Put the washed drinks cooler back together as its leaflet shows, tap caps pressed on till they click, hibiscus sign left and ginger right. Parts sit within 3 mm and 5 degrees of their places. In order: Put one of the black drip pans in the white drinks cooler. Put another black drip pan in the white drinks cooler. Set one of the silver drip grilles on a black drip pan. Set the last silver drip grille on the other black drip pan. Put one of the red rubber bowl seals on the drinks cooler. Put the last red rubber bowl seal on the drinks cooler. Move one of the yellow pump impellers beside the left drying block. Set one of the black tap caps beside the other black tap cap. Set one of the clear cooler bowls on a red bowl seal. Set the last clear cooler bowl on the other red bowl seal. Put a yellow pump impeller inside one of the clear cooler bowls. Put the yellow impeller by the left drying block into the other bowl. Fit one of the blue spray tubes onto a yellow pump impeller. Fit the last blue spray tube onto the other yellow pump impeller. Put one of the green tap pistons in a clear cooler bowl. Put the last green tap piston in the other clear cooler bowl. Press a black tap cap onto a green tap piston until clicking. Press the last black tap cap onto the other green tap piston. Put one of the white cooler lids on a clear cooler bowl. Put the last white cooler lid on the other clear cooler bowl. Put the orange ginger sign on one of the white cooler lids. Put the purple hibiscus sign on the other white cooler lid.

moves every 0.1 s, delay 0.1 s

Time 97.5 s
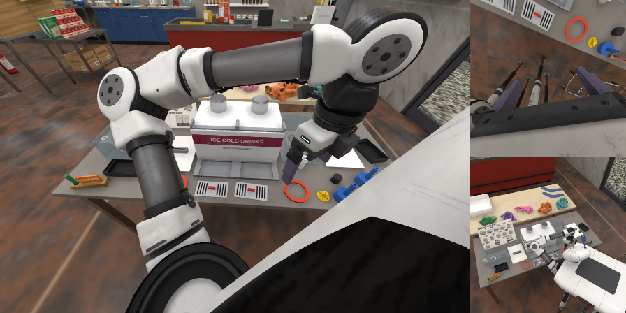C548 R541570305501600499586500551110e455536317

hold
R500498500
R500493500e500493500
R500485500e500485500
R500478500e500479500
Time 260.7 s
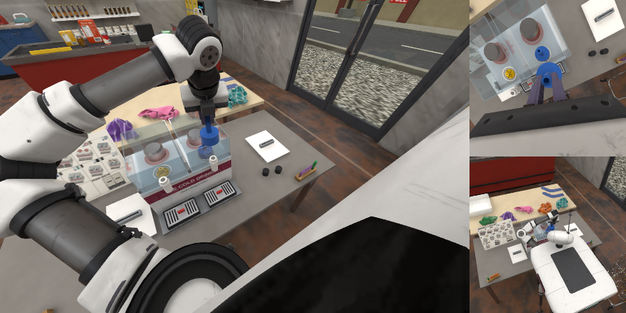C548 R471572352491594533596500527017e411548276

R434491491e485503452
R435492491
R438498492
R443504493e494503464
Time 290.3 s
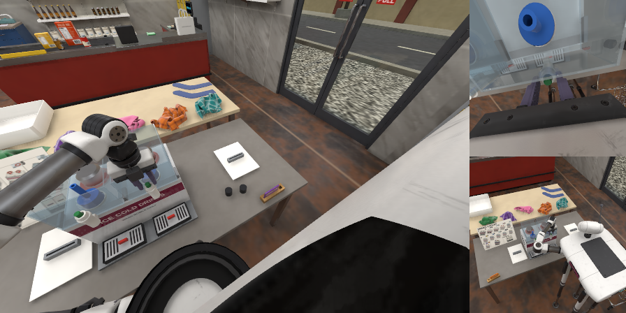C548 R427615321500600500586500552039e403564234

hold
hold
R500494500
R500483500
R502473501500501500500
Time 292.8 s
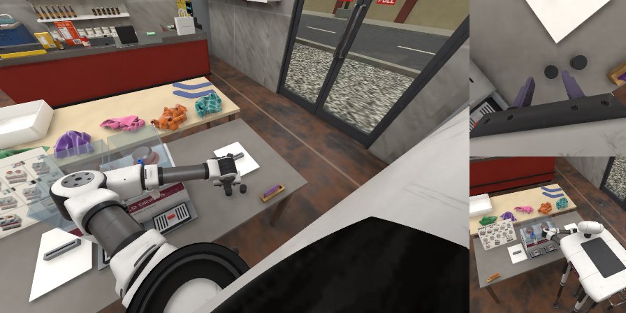C548 R492663351497594533599500511054e415582293

R500512500501501500500
hold
R499500500
Re499502498
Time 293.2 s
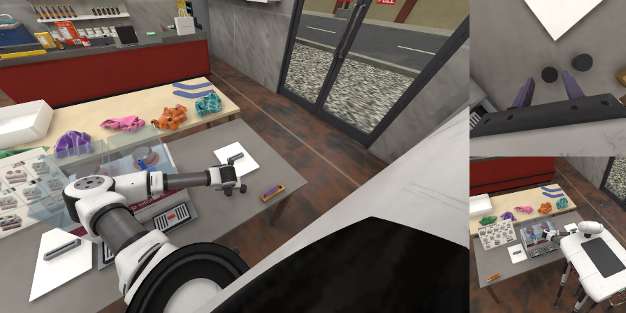C548 R492670351497594534600500509054e416586294

hold
hold
R501507502
R503513503
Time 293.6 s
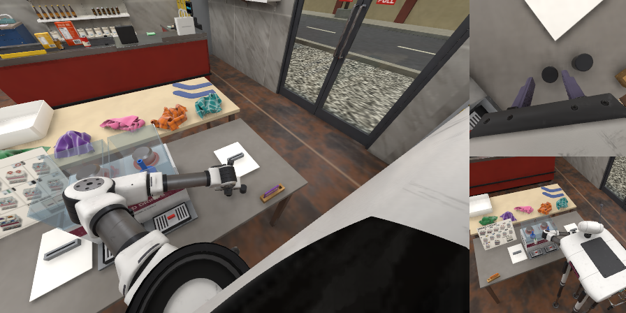C548 R492671351497594534600500509054e416587294

R502517503
R501518501
R500518500
R500515500
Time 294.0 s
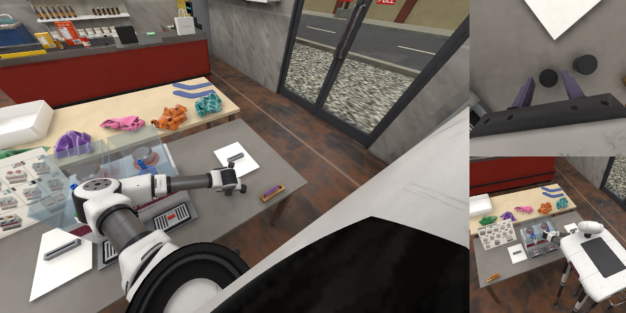C548 R492677352497594534600500509054e417590295

R500508500
hold
hold
R500500500500500500460
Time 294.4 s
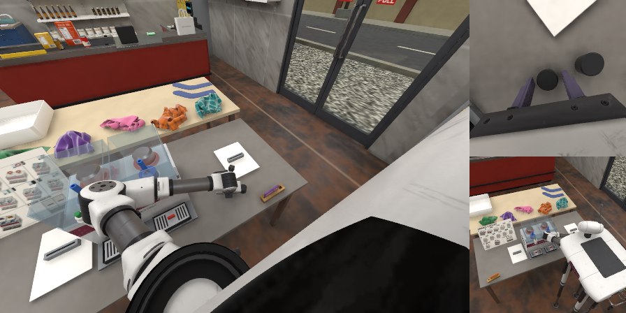C548 R493681352497594534600500509054e418593295

R500500500500500500460
R500500500500500500460
R500500500500500500460
R500500500500500500463
hold
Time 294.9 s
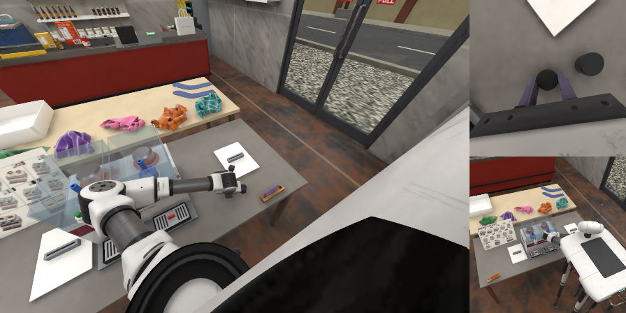C548 R493681352497594534600500509037e418593295

R500498500
R500488500e498496498
R499476500500499500500
R499460499500498500500
